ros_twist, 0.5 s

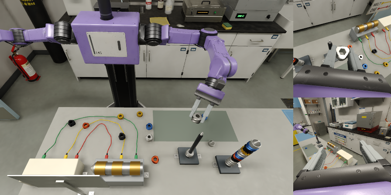R 435 -500 1259, 65 76 -7, 76 -64 9, 94. L 557 411 1071, 64 -41 -64, -54 -84 0, 34. Base. Camera 877 216 1562, -64 0 -76, -2 100 1

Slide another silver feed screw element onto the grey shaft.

right_twist: {linear: {x: 0.000, y: 0.000, z: 0.000}, angular: {x: 0.00, y: 0.00, z: 0.00}}
right_gripper: {position: 0.094}
left_twist: {linear: {x: 0.006, y: 0.045, z: 0.014}, angular: {x: 0.01, y: 0.00, z: -0.02}}
left_gripper: {position: 0.024}
cmd_vel: {linear: {x: 0.000, y: 0.000}, angular: {z: 0.000}}
